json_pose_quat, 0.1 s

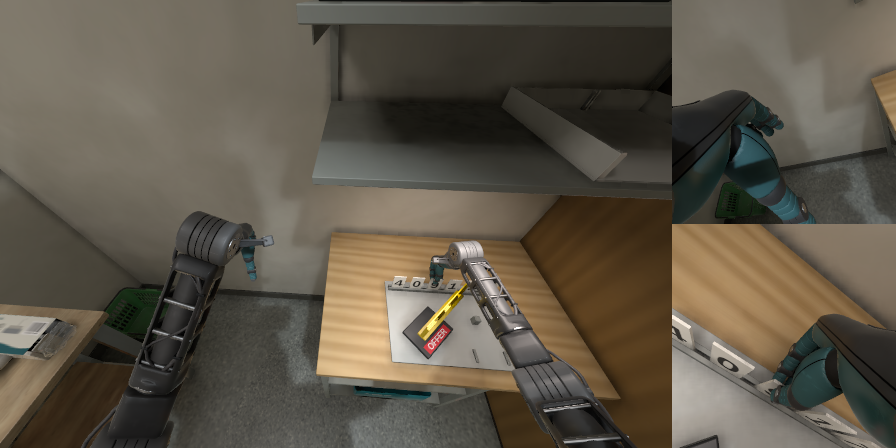R 559 -512 88, -31 11 -94, 89 -31 -33, 1, tips 15 38 125, 21 55 126, 4 54 127, -13 54 122. L 619 89 391, 0 0 -100, -100 0 0, 96, tips 15 12 123, 21 -106 124, 4 -106 125, -13 -107 122. Base. Camera 237 -22 859, 67 -19 -72, -28 -96 0
{"right": {"position": [0.559, -0.512, 0.088], "rotation": [0.138, -0.804, -0.570, 0.097], "gripper": 0.001, "thumb": [0.015, 0.038, 0.125], "index": [0.021, 0.055, 0.126], "middle": [0.004, 0.054, 0.127], "ring": [-0.013, 0.054, 0.122]}, "left": {"position": [0.619, 0.089, 0.391], "rotation": [0.000, -0.707, 0.707, 0.000], "gripper": 0.096, "thumb": [0.015, 0.012, 0.123], "index": [0.021, -0.106, 0.124], "middle": [0.004, -0.106, 0.125], "ring": [-0.013, -0.107, 0.122]}, "base": [0.000, 0.000, 0.000]}

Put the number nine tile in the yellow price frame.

{"right": {"position": [0.559, -0.512, 0.087], "gripper": 0.000, "thumb": [0.015, 0.043, 0.123], "index": [0.021, 0.051, 0.125], "middle": [0.004, 0.052, 0.125], "ring": [-0.013, 0.049, 0.122]}}
